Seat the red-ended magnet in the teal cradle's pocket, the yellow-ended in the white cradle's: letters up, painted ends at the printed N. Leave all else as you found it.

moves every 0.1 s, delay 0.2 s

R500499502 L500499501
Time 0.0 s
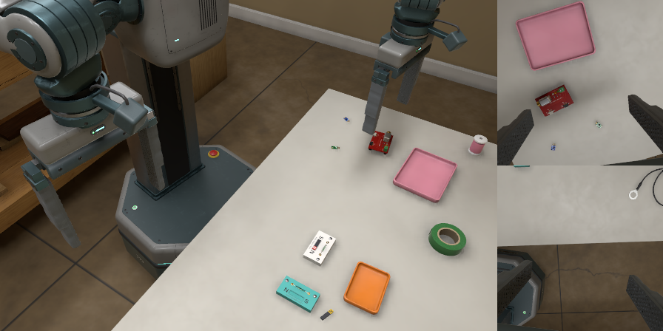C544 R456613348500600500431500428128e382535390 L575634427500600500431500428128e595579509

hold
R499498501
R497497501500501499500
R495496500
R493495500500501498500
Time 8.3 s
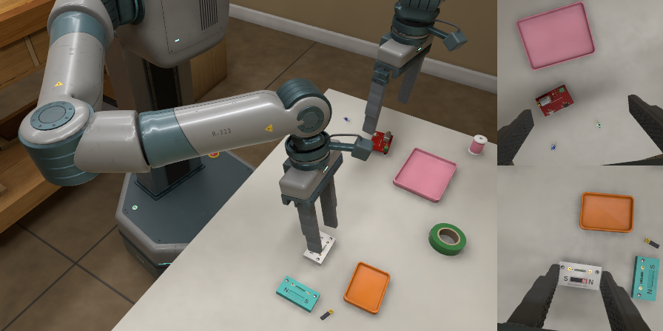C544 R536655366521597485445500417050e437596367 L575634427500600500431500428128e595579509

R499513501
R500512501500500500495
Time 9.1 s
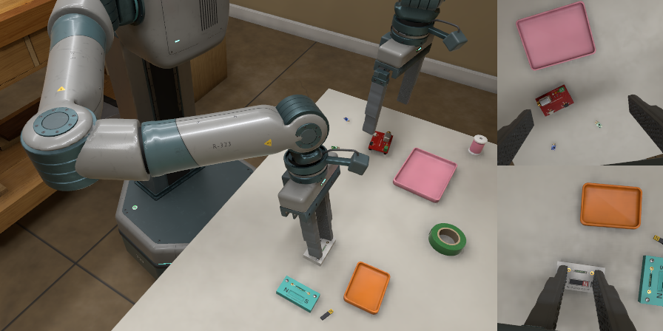C544 R536662366522597486445500417032e436599367 L575634427500600500431500428128e595579509

R500500501500500500495
hold
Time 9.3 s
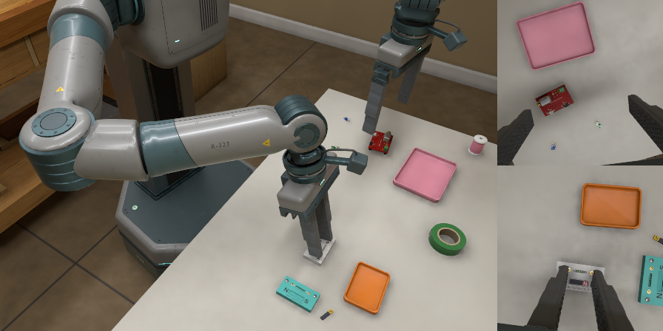C544 R536662366522596486445500417032e436599367 L575634427500600500431500428128e595579509

R500500502500500500495
hold
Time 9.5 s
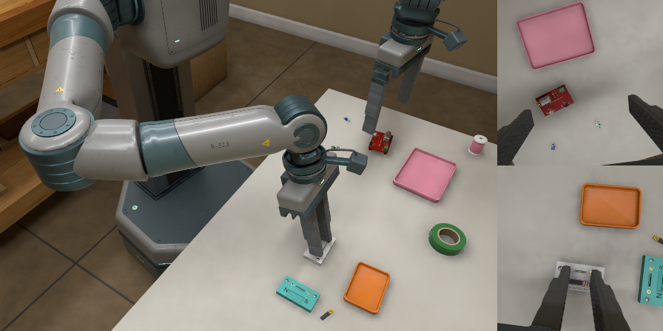C544 R536662366522597486445500417027e436599367 L575634427500600500431500428128e595579509

R499500501500500500495
hold
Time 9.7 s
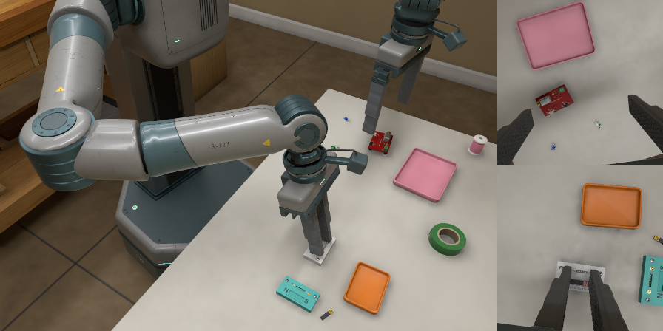C544 R536662366522596486445501417024e436599367 L575634427500600500431500428128e595579509

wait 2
R500500501500500501490
hold
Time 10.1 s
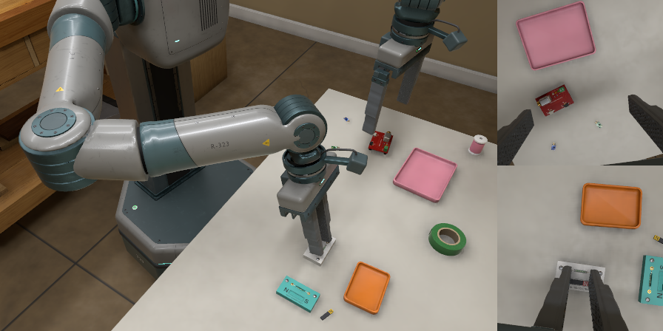C544 R536662366522596486445501417024e436599367 L575634427500600500431500428128e595579509

hold
hold
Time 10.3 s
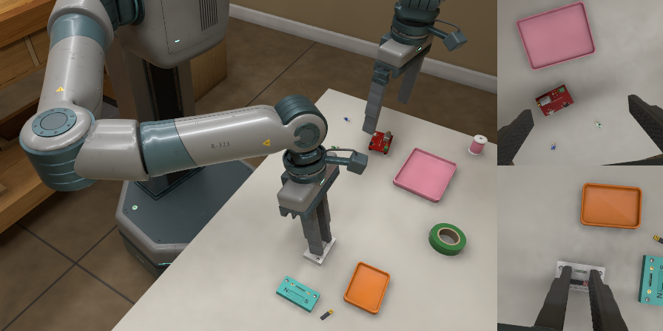C544 R536662366521597486445500417024e436599367 L575634427500600500431500428128e595579509

R500497501
R500491501
R499485499500503499500
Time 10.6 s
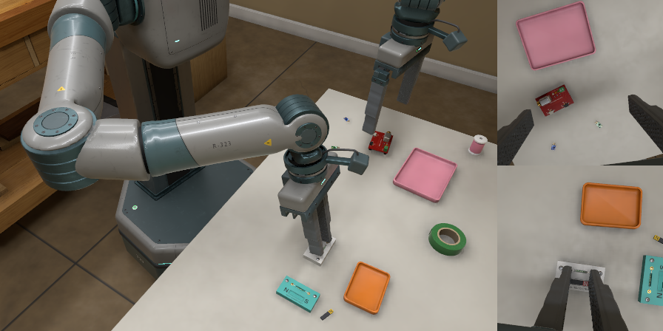C544 R536662366521597486445500417024e436599367 L575634427500600500431500428128e595579509

R497483496500508499500
R494485489500519500500
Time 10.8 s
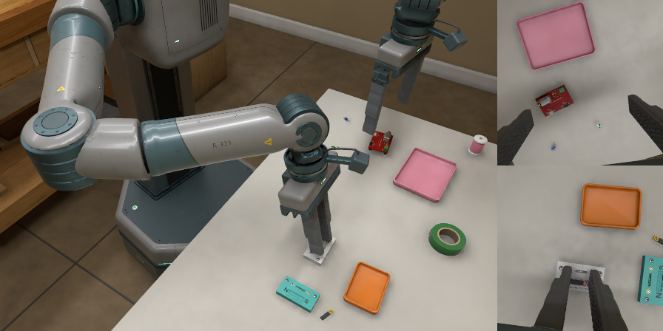C544 R536660366522597486444500417024e436598367 L575634427500600500431500428128e595579509

R490488481500531500500
R487491475500542500500
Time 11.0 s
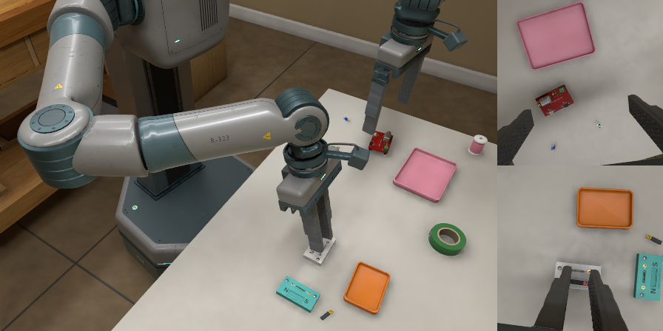C544 R535657364521597484437501422024e436597367 L575634427500600500431500428128e595579509

R485494472499548500500e511494502
R483497471499550501500
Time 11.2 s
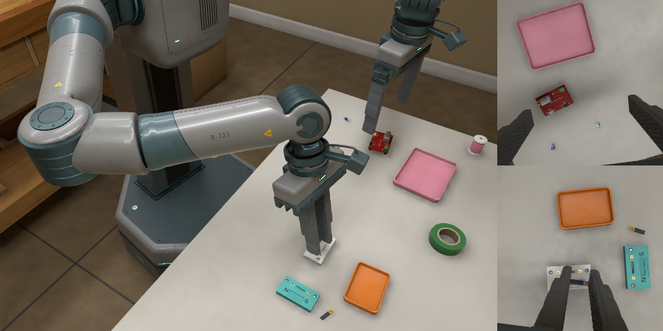C544 R533656360516597480421501439024e437596367 L575634427500600500431500428128e595579509

R483498471499551501500
R482501471499551500500
